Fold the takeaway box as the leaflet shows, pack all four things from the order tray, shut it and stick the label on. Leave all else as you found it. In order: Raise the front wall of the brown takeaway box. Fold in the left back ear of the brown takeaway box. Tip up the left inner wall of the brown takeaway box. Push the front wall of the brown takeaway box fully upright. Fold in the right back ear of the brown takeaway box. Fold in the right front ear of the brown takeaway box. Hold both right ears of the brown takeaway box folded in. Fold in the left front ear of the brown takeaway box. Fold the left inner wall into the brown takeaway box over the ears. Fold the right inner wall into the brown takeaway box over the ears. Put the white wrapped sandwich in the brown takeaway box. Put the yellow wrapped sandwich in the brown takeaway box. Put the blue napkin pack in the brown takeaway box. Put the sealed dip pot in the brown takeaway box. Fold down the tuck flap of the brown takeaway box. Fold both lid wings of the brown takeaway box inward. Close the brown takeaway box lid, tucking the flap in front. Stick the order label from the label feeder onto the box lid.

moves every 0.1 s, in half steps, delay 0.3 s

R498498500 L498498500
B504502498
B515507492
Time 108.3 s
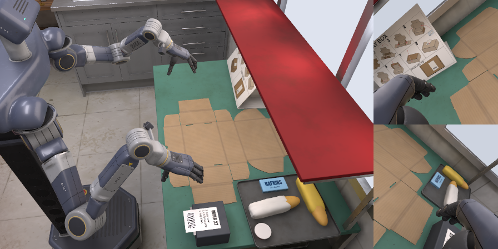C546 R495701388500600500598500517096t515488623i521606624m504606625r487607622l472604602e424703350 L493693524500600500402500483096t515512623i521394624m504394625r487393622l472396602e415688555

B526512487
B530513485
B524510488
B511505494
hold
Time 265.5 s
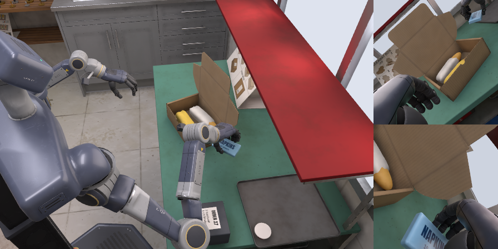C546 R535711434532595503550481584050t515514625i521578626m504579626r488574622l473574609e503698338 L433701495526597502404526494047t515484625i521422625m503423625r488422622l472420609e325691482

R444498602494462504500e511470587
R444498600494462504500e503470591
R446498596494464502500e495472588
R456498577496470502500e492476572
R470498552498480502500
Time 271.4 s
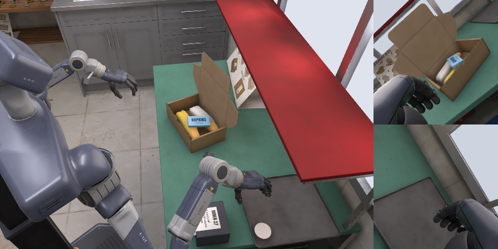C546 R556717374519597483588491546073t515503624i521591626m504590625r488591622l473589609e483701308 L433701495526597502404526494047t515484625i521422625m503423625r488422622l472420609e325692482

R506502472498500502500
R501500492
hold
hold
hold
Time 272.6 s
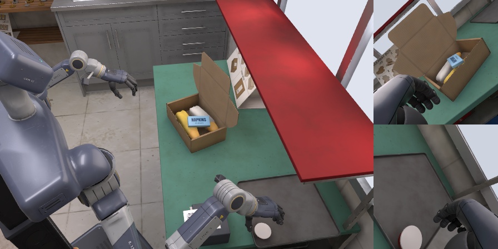C546 R560719357514597480588497546073t515503624i521591626m504590625r488591622l473589609e479699304 L433701495526597502404526494047t515484625i521422625m503423625r488422622l472420609e325692482

R506550506
R509562507t500506500i500497500m500496500r500497500l499497500
R509564507t500513500i500489500m500488500r500489500l499489500
R508554505t500513500i500489500m500488500l499491500e489518509
R504538502t500512500i500489500m500488500r500489500l499494499
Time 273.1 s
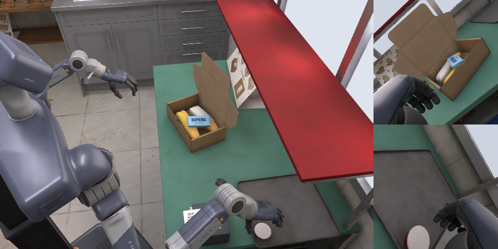C546 R561727359514597480589497546073t515503624i521591626m504590625r488591622l473589609e477703305 L433701495526597502404526494047t515484625i521422625m503423625r488422622l472420609e325692482

R502524500t500503500i500501500m500495500r500495500
R500514500i500499500m500499500r500495500l500499500
R500514498t501506499i500498499m500499499
hold
hold
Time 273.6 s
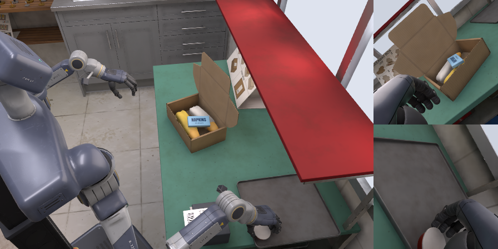C546 R563737360515597480589496546052t514513624i521580626m504579626r488578622l472578610e475707308 L432701495526597502404526494047t515484625i521422625m503423625r488422622l472420609e325692482

Rt502506500
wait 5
R500508498
R500504498
R504500500
R510498505m500498500
R515496507t502504500i500502500m500500501r500503500l500502500
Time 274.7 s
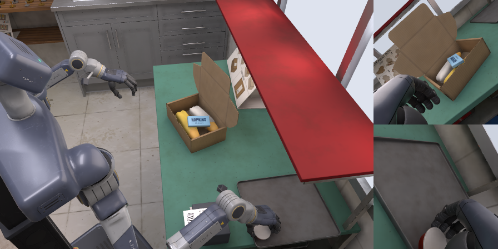C546 R563738360514597479589497546051t513513623i521578625m504580625r488575622l473578610e476707308 L433701495526597502404526494047t515484625i521422625m503423625r488422622l472420609e325692482

R519496510t502499501i500505501m500503501r500507500l500507500
R515498507t501496501i500507501m500505500r500510500l500509500
R508500503t501496500l501505500
R502502500t501497500l500503500
Rt501501500i500496500m500495500r500495499l500497500
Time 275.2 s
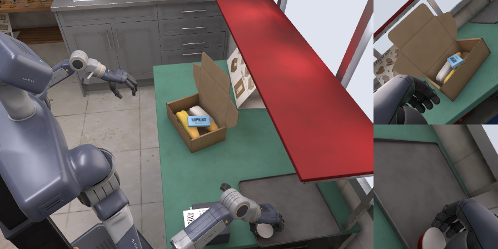C546 R566737362514597480589497546053t514512624i521580625m504581626r488578622l472580610e479706309 L433701495526597502404526494047t515484625i521422625m503423625r488422622l472420609e325692482

R498506500i500490499m500489500r500489500l500490499
R498510500i500498500m500497500r500495500l500495499
R498512498t501508500i500502500m500503500
R500514498t502510500i500504500m500505500
hold
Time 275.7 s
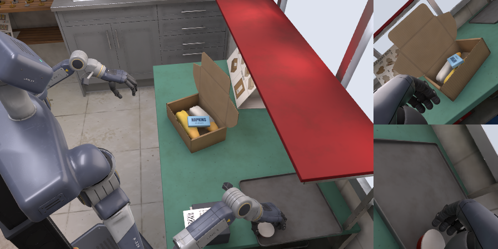C546 R567737362514597480589497546058t514507624i521580626m504580625r488580622l473582610e480706310 L433701495526597502404526494047t515484625i521422625m503423625r488422622l472420609e325692482

Rt503509500
R502512496
hold
hold
hold
hold
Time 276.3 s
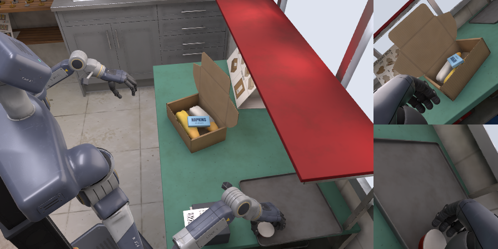C546 R567738362514597479589498546058t512509624i521582625m504582625r488579622l473581609e480706310 L433701495526597502404526494047t515484625i521422625m503423625r488422622l472420609e325692482

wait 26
R502508496t503507500r500501500l500501500
R500504498t503505500i500501500m500501500r500503500l500502500
R500498498t503501500i500502500m500502500r500505500l500504500
R500492500t502500500r500505500l500502501
R500492500t502500501i500502500l500502500
R502494502l500502500
R510494503t501500500
R518496503t500496500i500504500m500505500r500504500l500506499
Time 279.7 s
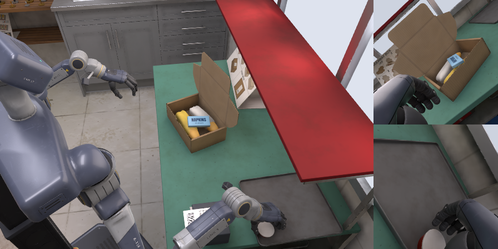C546 R567737362514597480589497546060t514509624i521583625m504584625r488584622l473585609e480706310 L433701495526597502404526494047t515484625i521422625m503423625r488422622l472420609e325692482

R520500504i500504500
R516500501t500497500l500503500e512490501
R506502496
R497504492
R495506492
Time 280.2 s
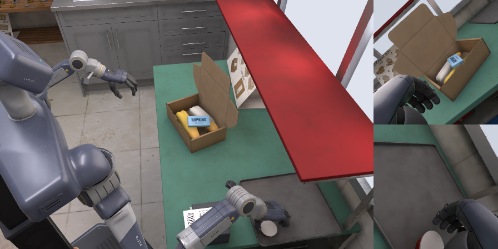C546 R570736364514597480589497546067t515506625i521587625m504588625r488588622l473591608e483704311 L433701495526597502404526494047t515484625i521422625m503423625r488422622l472420609e325692482

R496508496t500504500i500496500m500496500r500496500l500495501
R498510498t500512500i500488500m500488500r500489500l500487501
R498510498i500488500m500488500r500488500
Rt500510500i500494500m500493500r500494500l500492499
Rt501504500i500498500m500499500r500495500
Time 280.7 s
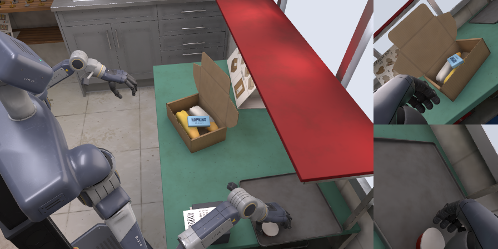C546 R571738362514597480588496546067t515506625i521588625m504588625r488588622l473590609e482704311 L433701495526597502404526494047t515484625i521422625m503423625r488422622l472420609e325692482

Rt501511498i500495499m500498499r500496500l500498500
Rt502518497i500491499m500495499
Rm500494499
R500500500t501518496i499488498m501491498r500496500l500496500
Ri499488498m501490498r500495500
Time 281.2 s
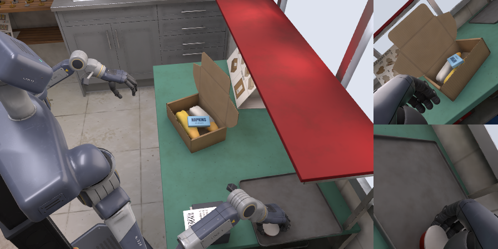C546 R571739362514597480589497546046t515517624i521576625m504578625r488575622l473577609e482705311 L433701495526597502404526494047t515484625i521422625m503423625r488422622l472420609e325692482

Rr500496499
Rt501517497m500492498r500496499
Rt501517497i500490498
Rt501516497i500491498r500498500
Rt501515498m500493499
R498498498t501514498i499493499m500494499
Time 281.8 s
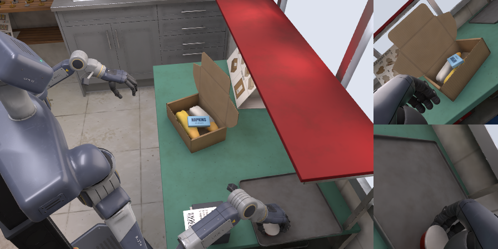C546 R571739362514597480588497546042t515519624i521574625m504576625r487572622l473572609e482705311 L433701495526597502404526494047t515484625i521422625m503423625r488422622l472420609e325692482

R496486498t501513498
R492470495t500513498r501498499
R488444495t500512498i500493499
R482422497t499512498i500494499m501495499e513470483
R475420514502496498500t499511499r500499500e517468487
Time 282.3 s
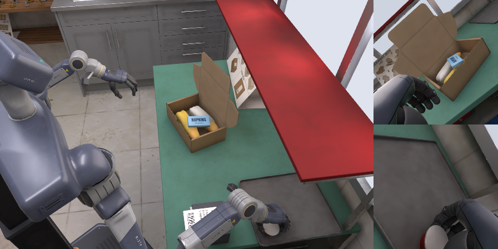C546 R571738362514597480588497546042t515518624i521574625m503576625r487572622l473572609e482704311 L433701495526597502404526494047t515484625i521422625m503423625r488422622l472420609e325692482

R469430540502492496500e516478495
R460452571504488494500e517494511
R455470593507484492500e518504522
R452480605507482491500t500511498i499495499e520510530
R449482606507482491500t500510498e523508534
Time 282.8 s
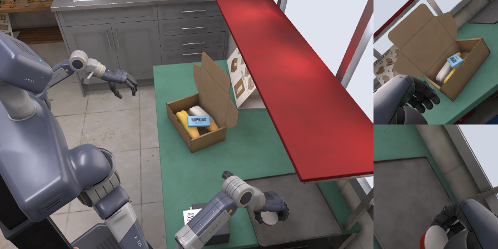C546 R566720366516597482587494549043t515518624i521574625m504576625r487572622l473572609e485699308 L433701495526597502404526494047t515484625i521422625m503423625r488422622l472420609e325692482

R450482604507482491500e525506538
R452482605509482491500t500511499e529504544
R452482605509482491500t500514498i500493499e530504551
R452484605507484492500t500515498m500494499e534500557
R450488604502490496500t500514498e541494569
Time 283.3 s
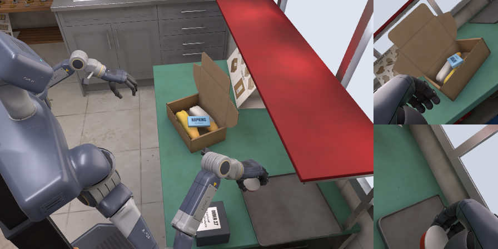C546 R554714394527596491577484561043t515517624i521574625m504576625r487572622l473572609e491700316 L433701495526597502404526494047t515484625i521422625m503423625r488422622l472420609e325691482

R446492604t500513498e544488584
R444496604500502500500e542484598
R444498604498504502500t500511498i499494499m500495498e535482609
R444498604498506504500m500495499e527478618
R444498604498508504500t499510499i499495500e516474622
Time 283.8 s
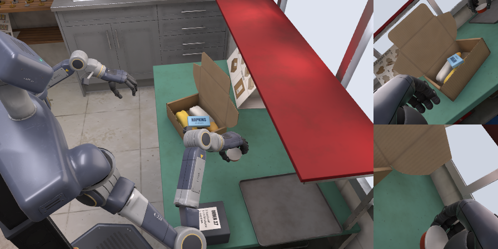C546 R541711423532595498569478569042t515518624i521574625m504576626r487572622l473572609e501699334 L433701495526597502404526494047t515484625i521422625m503423625r488422622l472420609e325691482

R444498604498506504500t500512498i500494499e504474623
R444498604498506504500e492472622
R442498604496506504500e481470619
R442498602496506504500t500511498e471468616
R444498602498506504500e461466609
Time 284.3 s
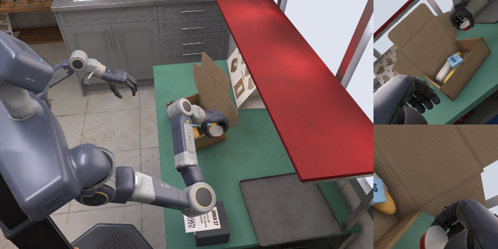C546 R526711452529596494574482565043t514517624i521574626m503576626r487572622l473572609e507693365 L433701495526597502404526494047t515484625i521422625m503423625r488422622l472420609e325692482

R444498602498506504500e447466608
R444498602498506504500e438460603
R446500594498506502500t500512498r501498499
R460498573500504502500
R474498548
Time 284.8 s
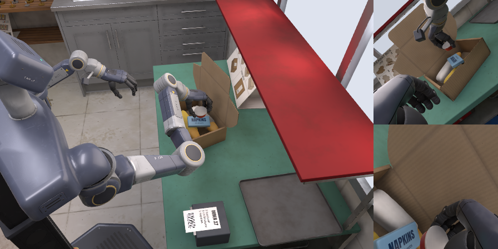C546 R511711481524596488578488561042t515518624i521574625m503576626r487572622l473572609e498684396 L433701495526597502404526494047t515484625i521422625m503423625r488422622l472420609e325691482

R488498521
R498498504
hold
R500498496500500500500r500499500
hold
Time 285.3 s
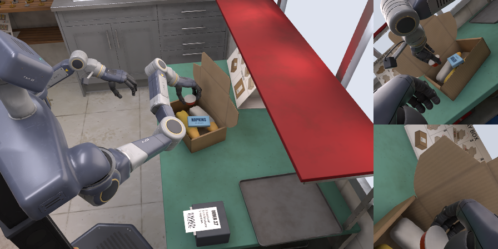C546 R501711498522597486581490558042t515518624i521574625m503576626r488572621l473572609e485677413 L433701495526597502404526494047t515484625i521422625m503423625r488422622l472420609e325692482

R500502498
R502516498498500504500
R504536498495500508500
R504554498495500508500
R502566498t500509499i499496499m501496499
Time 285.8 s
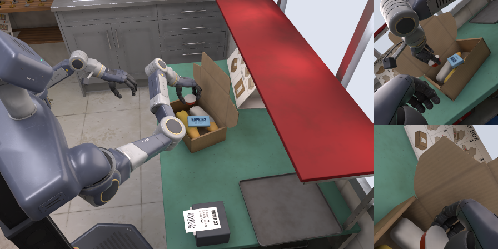C546 R501711499522597486581490558042t515518624i521574625m503576626r488572622l473572609e485677413 L433701495526597502404526494047t515484625i521422625m503423625r488422622l472420609e325692482

R502558498498498502500t500503500i500498500m500499500r500499500
R500540498t500499500i500501500m500501500r500501500l500501500
R500520496t500498500i500502500m500502500r500503500l500503500
R500508496t500497500i500503500m500503500r500504500l500504500
Rt500496500i500504500m500504500r500505500l500505500
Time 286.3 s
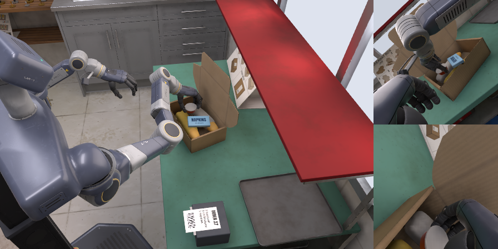C546 R502725499517597482581497559043t515517624i521574625m504576626r488572622l473572609e482682413 L433701495526597502404526494047t515484625i521422625m503423625r488422622l472420609e325692482

Rt500495500i500506500m500505500r500508500l500509500
Rt500494500m500503500l500508500
Rt501494500
hold
R498500496
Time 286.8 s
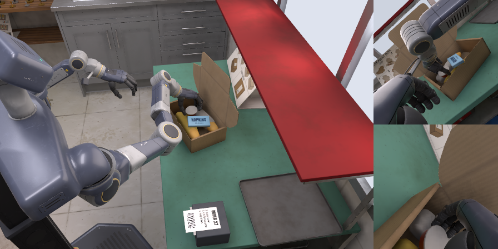C546 R502728499517597482580497559052t514514624i521579625m504581626r487579622l473579609e481683413 L433701495526597502404526494047t515484625i521422625m503423625r488422622l472420609e325692482

Rl499501500
Rt501497501
Rt501498501
R500498496
R500496496
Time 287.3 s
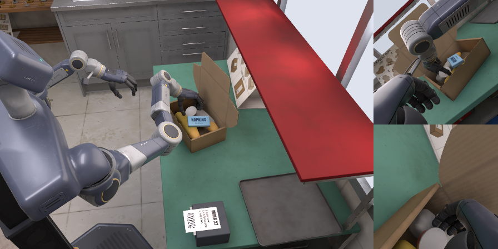C546 R502728499517597482580497559057t515510624i521582625m504582626r487583622l473584609e481683413 L433701495526597502404526494047t515484625i521422625m503423625r488422622l472420609e325692482

R500484496t501491500i500507500m500507500r500507500l501504500
R498462496502500498500t501491499
R498436496504500496500t500507500i500495500m500495500r500495500l500492500e512474501
R497412492509500493500i500488500m500488500r500488500e520468498
R493394485513496491500t499512500i500488500m500488500l499491499e529470490
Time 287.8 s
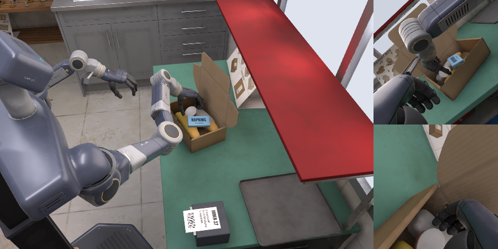C546 R502726499517597482580497559066t516505625i521586625m504586626r487586622l473588609e482683413 L433701495526597502404526494047t515484625i521422625m503423625r488422622l472420609e325692482

R492386479519492491500t499510499i500495500l500499499e538476479
R494382475523488492500t500501499m500498499r500497500l500498500e542476471
R494380471525486492500t500507499i500495499m500496499l500499500
R494380471525484492500t500499500i500499500m500499500
R494380471527484492500t500507500i500497500m500498500
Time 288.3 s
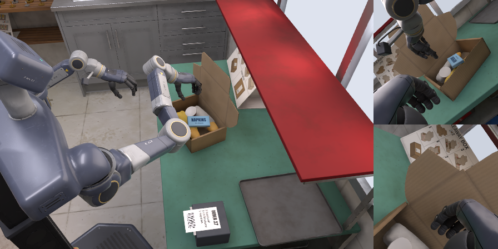C546 R501700496525597495577483561044t515517624i521575625m504575626r487576622l473578609e489676410 L433701495526597502404526494047t515484625i521422625m503423625r488422622l472420609e325692482

R494382471525484492500t500501500i500501500m500501500e530472472
R494384471525484494500t500501500i500501500e528466474
R494398475523486494500e520470481
R496424480516490495500e513478487
R497454488510494497500
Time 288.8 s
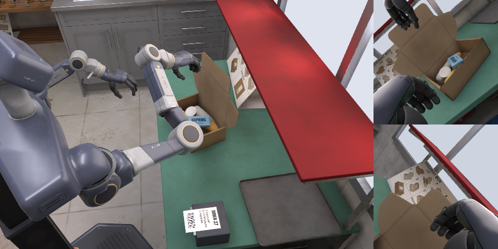C546 R499667491531592522565462566037t515521624i521573625m504573625r487574622l472577609e499669402 L433701495526597502404526494047t515484625i521422625m503423625r488422622l472420609e325692482

R498480494
hold
R502500496
hold
hold
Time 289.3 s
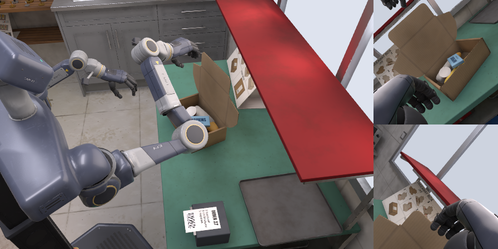C546 R499653488532588534560453565039t515520624i521574625m504574625r487574622l472577609e502664398 L433701495526597502404526494047t515484625i521422625m503423625r488422622l472420609e325692482

hold
R500500494
hold
hold
R500498496
hold
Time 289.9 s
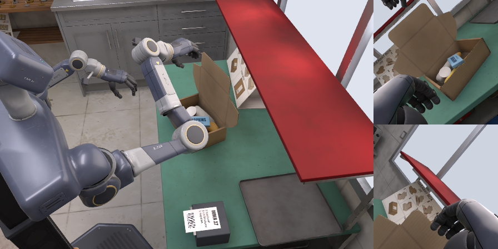C546 R499653488532588534560453565039t515520624i521574625m504574625r487574622l472577609e502665398 L433701495526597502404526494047t515484625i521422625m503423625r488422622l472420609e325692482

hold
B500506493
B499517481
B498531467
B497542456
B498550447
B498555442
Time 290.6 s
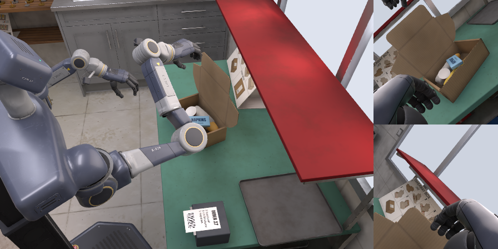C546 R501653485533588533562453563039t515520624i521574625m504574625r487574622l472577609e501665397 L435701496526597502403526498047t515484625i521422625m503423625r488422622l472420609e326692486

B498556440
B498553442
B499548448
B498539457
B498528469
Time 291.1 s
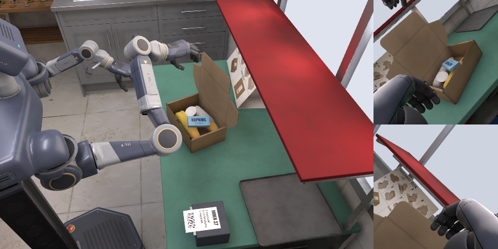C546 R500653483539588525574453549039t515520624i521574625m504574625r487574622l472577609e484665395 L438701506526597496405526518047t515484625i521422625m503423625r488422622l472420609e330692516

B499515483
hold
hold
hold
hold
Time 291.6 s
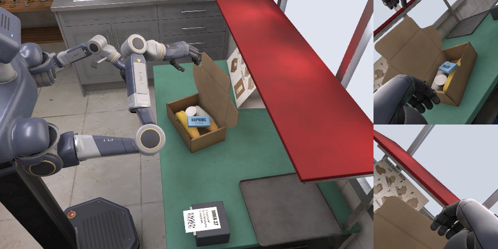C546 R501653480542588520579453539039t515520624i521574625m504574625r487574622l472577609e472665394 L442701511525597493408526529047t515484625i521422625m503423625r488422622l472420609e337692537

hold
hold
hold
hold
hold
